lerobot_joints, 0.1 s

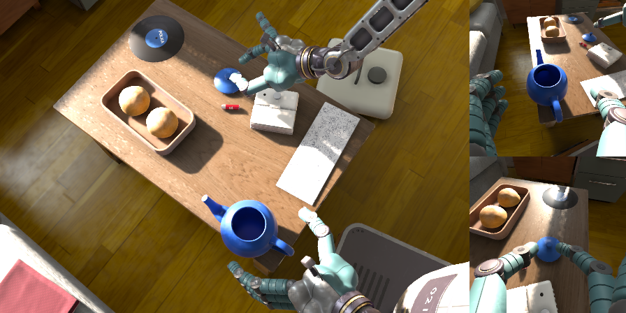R joints 50 69 16 96 152 35 -123, 803 -458 613, 80 2 -60, 5 -100 3, 36, tips 0 -35 232, 37 165 206, 0 30 234, -37 165 206. L joints 86 113 31 140 -23 -65 -29, 490 -6 675, 77 -30 -56, -36 -93 0, 189, tips 0 110 232, 37 -107 234, 0 -107 234, -37 -107 234. Torso joints 65. Camera 460 158 1727, 20 -29 -93, -89 -44 -5
{"right_j1.pos": 49.9, "right_j2.pos": 69.0, "right_j3.pos": 15.5, "right_j4.pos": 96.1, "right_j5.pos": 151.6, "right_j6.pos": 34.7, "right_j7.pos": -123.3, "right_grip.pos": 18, "right_thumb_x.pos": 0.0, "right_thumb_y.pos": -34.8, "right_thumb_z.pos": 231.6, "right_index_x.pos": 36.8, "right_index_y.pos": 164.7, "right_index_z.pos": 206.2, "right_middle_x.pos": 0.0, "right_middle_y.pos": 29.8, "right_middle_z.pos": 234.0, "right_ring_x.pos": -36.8, "right_ring_y.pos": 164.7, "right_ring_z.pos": 206.2, "left_j1.pos": 85.9, "left_j2.pos": 112.9, "left_j3.pos": 31.4, "left_j4.pos": 139.9, "left_j5.pos": -23.0, "left_j6.pos": -65.0, "left_j7.pos": -29.0, "left_grip.pos": 94, "left_thumb_x.pos": 0.0, "left_thumb_y.pos": 110.2, "left_thumb_z.pos": 232.0, "left_index_x.pos": 36.8, "left_index_y.pos": -107.4, "left_index_z.pos": 234.4, "left_middle_x.pos": 0.0, "left_middle_y.pos": -107.4, "left_middle_z.pos": 234.3, "left_ring_x.pos": -36.8, "left_ring_y.pos": -107.5, "left_ring_z.pos": 234.3, "t1.pos": 64.9}

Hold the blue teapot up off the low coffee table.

{"right_j1.pos": 49.9, "right_j2.pos": 69.0, "right_j3.pos": 15.5, "right_j4.pos": 96.1, "right_j5.pos": 151.5, "right_j6.pos": 34.7, "right_j7.pos": -123.3, "right_grip.pos": 19, "right_thumb_x.pos": 0.0, "right_thumb_y.pos": -34.8, "right_thumb_z.pos": 232.1, "right_index_x.pos": 36.9, "right_index_y.pos": 164.4, "right_index_z.pos": 206.8, "right_middle_x.pos": 0.0, "right_middle_y.pos": 32.0, "right_middle_z.pos": 234.5, "right_ring_x.pos": -36.9, "right_ring_y.pos": 164.4, "right_ring_z.pos": 206.8, "left_j1.pos": 85.9, "left_j2.pos": 112.9, "left_j3.pos": 31.4, "left_j4.pos": 139.9, "left_j5.pos": -23.0, "left_j6.pos": -65.0, "left_j7.pos": -29.0, "left_grip.pos": 94, "left_thumb_x.pos": 0.0, "left_thumb_y.pos": 109.7, "left_thumb_z.pos": 231.1, "left_index_x.pos": 36.9, "left_index_y.pos": -107.0, "left_index_z.pos": 234.2, "left_middle_x.pos": 0.0, "left_middle_y.pos": -107.0, "left_middle_z.pos": 234.2, "left_ring_x.pos": -36.9, "left_ring_y.pos": -107.1, "left_ring_z.pos": 234.2, "t1.pos": 64.9}
